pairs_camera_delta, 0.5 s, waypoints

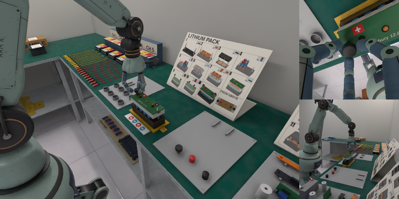R -56 -47 739, 6 82 56, -33 55 -77, 28, tips 0 -22 147, 19 11 147, -19 11 146. Base. Camera 490, -5 -82 -57

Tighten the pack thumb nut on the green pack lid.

position x=+0 y=-1 z=+0 rotation rx=-3.6 ry=-53.3 rz=-36.5 grip=+1 thumb thumb_x=+0 thumb_y=+0 thumb_z=+0 index index_x=+0 index_y=+0 index_z=-1 middle middle_x=+0 middle_y=+0 middle_z=+0 | base forward=+0 left=+0 turn_left=+0.0
